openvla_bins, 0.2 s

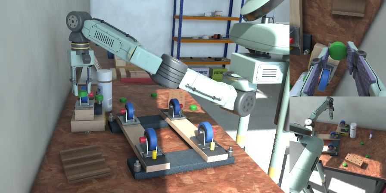R -237 -28 1033, -4 95 30, -88 12 -47, 37. Base. Camera 513, 3 -95 -31

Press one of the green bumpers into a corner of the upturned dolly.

149 138 106 129 101 119 61 128 128 128
